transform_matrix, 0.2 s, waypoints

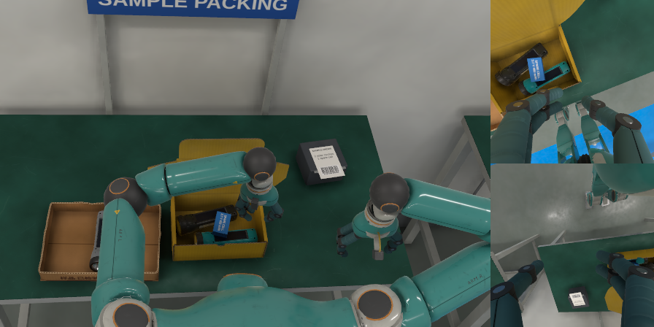R 220 -271 1133, 7 -9 -99, 12 99 -8, 78, tips 0 -52 146, 12 43 147, -12 43 147. L 404 -80 989, 7 -13 -99, -41 -91 9, 27, tips 0 22 145, 12 -22 147, -12 -22 147. Base. Camera -393 185 2250, 60 -16 -79, -11 -99 11
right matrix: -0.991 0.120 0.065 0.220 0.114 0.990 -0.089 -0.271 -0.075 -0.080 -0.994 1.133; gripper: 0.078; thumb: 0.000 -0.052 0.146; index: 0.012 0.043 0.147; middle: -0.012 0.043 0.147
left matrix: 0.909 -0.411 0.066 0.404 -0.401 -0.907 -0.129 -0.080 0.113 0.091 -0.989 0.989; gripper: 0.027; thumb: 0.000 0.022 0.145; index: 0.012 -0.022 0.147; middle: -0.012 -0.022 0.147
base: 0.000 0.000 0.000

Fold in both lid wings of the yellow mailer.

right matrix: -0.981 0.174 0.085 0.233 0.165 0.981 -0.103 -0.289 -0.102 -0.087 -0.991 1.117; gripper: 0.060; thumb: 0.000 -0.043 0.146; index: 0.012 0.031 0.147; middle: -0.012 0.031 0.147
left matrix: 0.857 -0.512 0.057 0.417 -0.498 -0.852 -0.162 -0.049 0.131 0.111 -0.985 0.997; gripper: 0.030; thumb: 0.000 0.024 0.146; index: 0.012 -0.023 0.147; middle: -0.012 -0.023 0.147
